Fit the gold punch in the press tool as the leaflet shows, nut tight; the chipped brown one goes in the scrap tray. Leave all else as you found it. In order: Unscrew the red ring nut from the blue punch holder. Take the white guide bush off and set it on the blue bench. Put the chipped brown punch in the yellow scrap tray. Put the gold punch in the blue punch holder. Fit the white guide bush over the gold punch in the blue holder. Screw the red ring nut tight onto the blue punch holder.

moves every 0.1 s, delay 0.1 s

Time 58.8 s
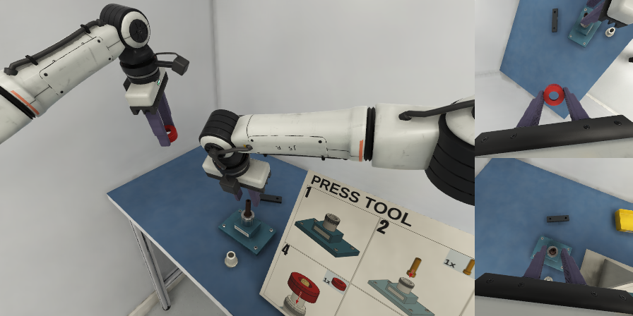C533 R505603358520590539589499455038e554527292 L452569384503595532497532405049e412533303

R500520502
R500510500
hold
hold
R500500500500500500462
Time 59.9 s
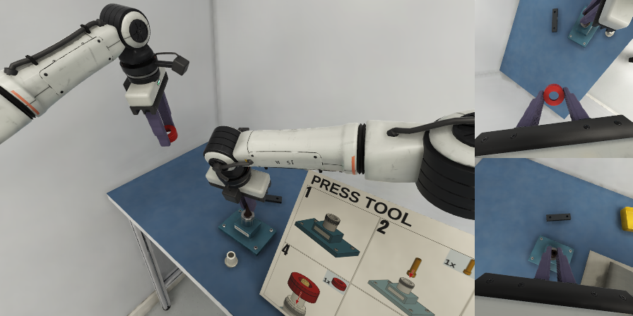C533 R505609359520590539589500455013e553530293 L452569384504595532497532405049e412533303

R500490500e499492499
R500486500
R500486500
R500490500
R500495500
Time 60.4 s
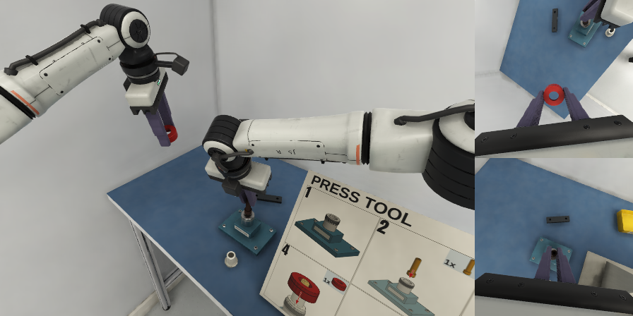C533 R505603359520590539589500455013e553526292 L452569384504595532497532405049e412533303

hold
hold
R504490507
R510481516500499500500
R518477526500498501500
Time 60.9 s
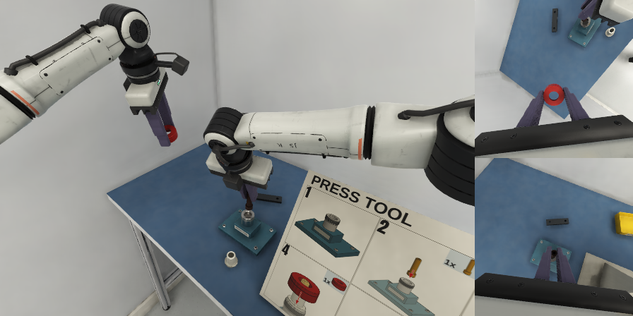C533 R508599362520590539590499456013e554525292 L452569384504595532497532405049e412533303

R526478532501497500500
R535482530501496500500
R542488524501496500500
R548494517501496500500
R550500509500496500500
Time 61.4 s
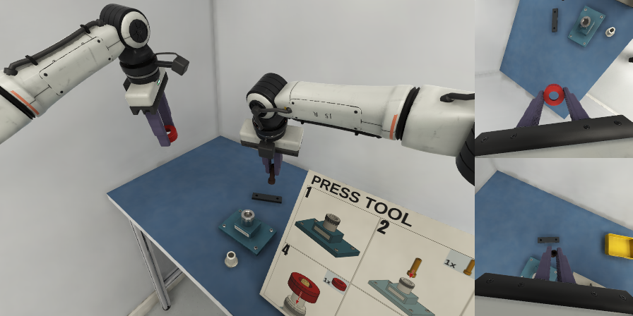C533 R528591376517590541593500462013e565524291 L452569384504595532497532405049e412533303

R551504504500497500500
R551506501500497500500
R551507498500497500500
R551508496500497500500
R550509494499497500500e536502483
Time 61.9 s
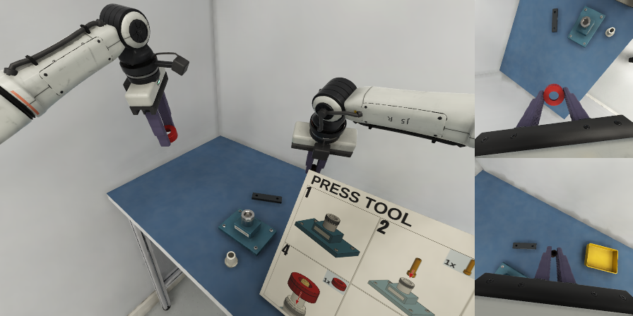C533 R556594375514590542595500468013e588526284 L452569384504595532497532405049e412533303

R550510492499497500500e534503482
R549509490500497499500e533503480
R549510488500497499500
R549510487500497500500
R548512486500497500500
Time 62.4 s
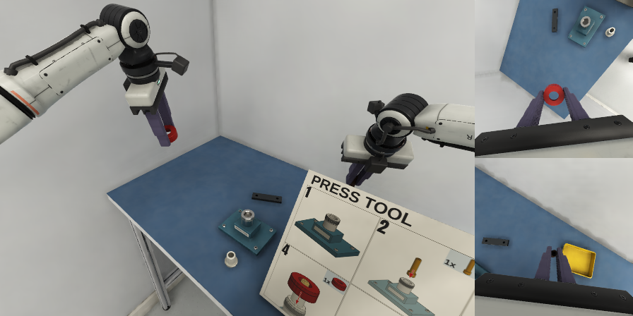C533 R584600369512590543597500474013e606528272 L452569384504595532497532405049e412533303

R547512485500497500500
R544513486500497500500
R529517490
R514519495500499500500
R505513499
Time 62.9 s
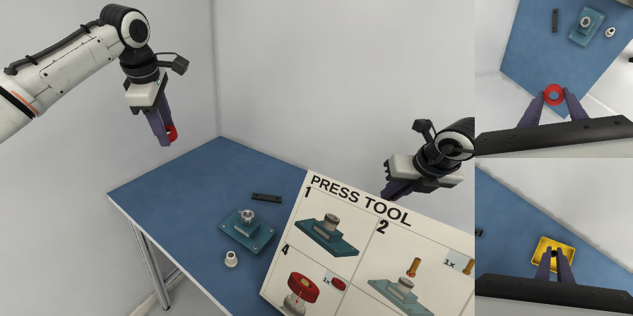C533 R602609363509590543598500478013e616534263 L452569384503595532497532405049e412533303

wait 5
R499500500
hold
hold
hold
R500511500
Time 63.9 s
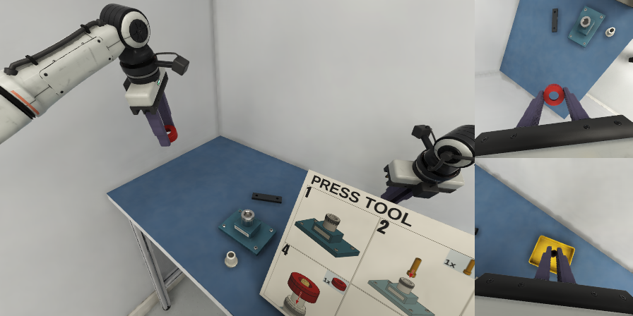C533 R602610363509590543598500478013e616534263 L452569384504595532497532405049e412533303

R500522500
R500527500
R501524500e497507505
R500516500
R499508499
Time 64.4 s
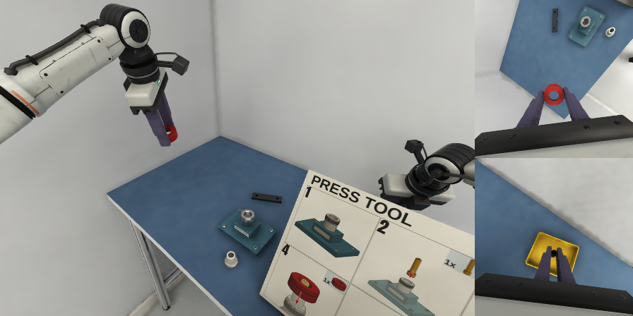C533 R603621363509590543598500478013e615538264 L452569384503595532497532405049e412533303

R500503499
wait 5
R501500500
hold
hold
hold
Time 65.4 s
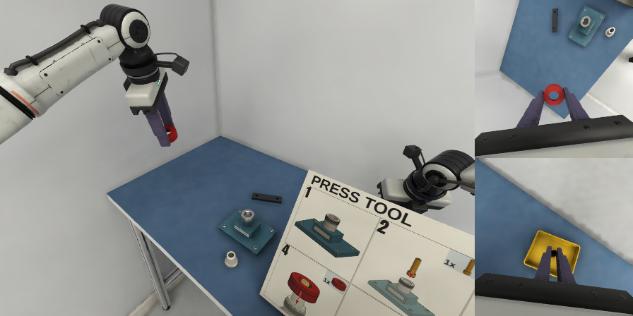C533 R603623363509590543598500478013e615539264 L452569384504595532497532405049e412533303

R500500500500500500525
hold
hold
hold
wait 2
R500493500
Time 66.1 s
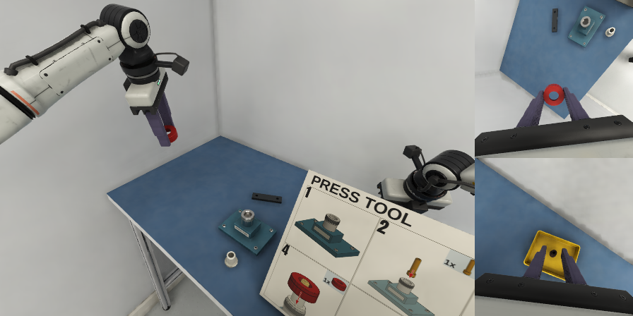C533 R603623363509590543598500478038e615539264 L452569384504595532497532405049e412533303

R500482500
R501473498500500500520
R504470494500499500500
R512475485500497500500
R522486472499495500500
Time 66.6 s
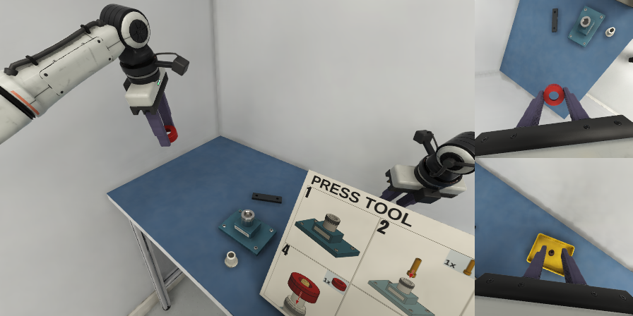C533 R605610359509589544598500481048e619534259 L452569384504595532497532405049e412533303

R529494464499495500500
R530497462499494500500
R530498461499493500500
R531499461499493500500
R531499461499494500500
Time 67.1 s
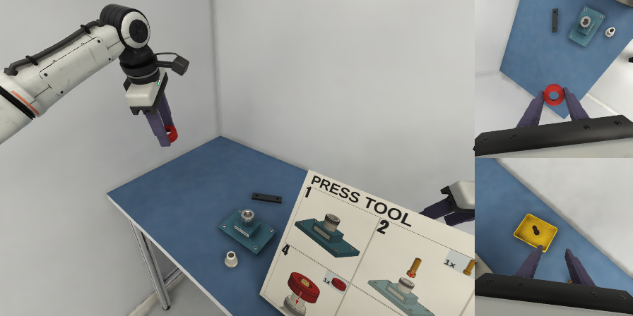C533 R621608338504590544600499493058e629537235 L452569384504595532497532405049e412533303

R531499461499494501500
R530500463499494500500
R527504466499494500500
R520511474499496500500
R510519487
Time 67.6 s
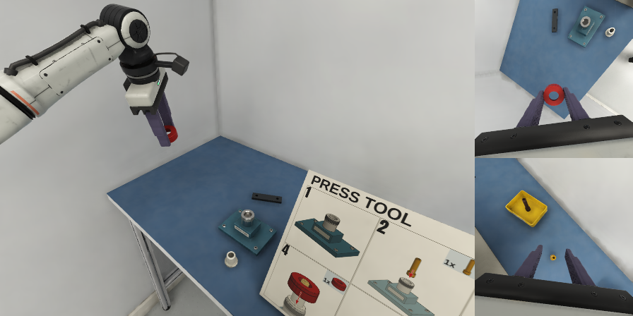C533 R636609319499590543600500503058e632541216 L452569384504595532497532405049e412533303

R503519496
R501510500500500500500
hold
hold
R497508502500500500480
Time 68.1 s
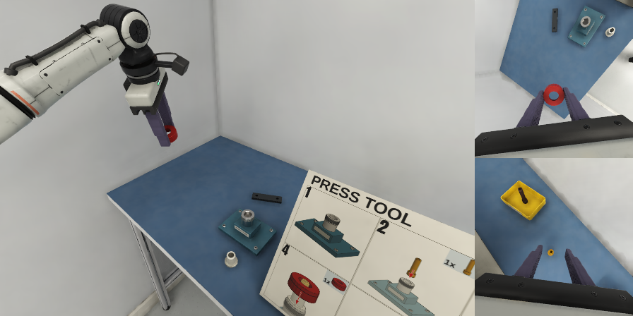C533 R637614318499590543600500503058e632542215 L452569384503595532497532405049e412533303

R494517503
R496521502
R498519501
R500511500
hold
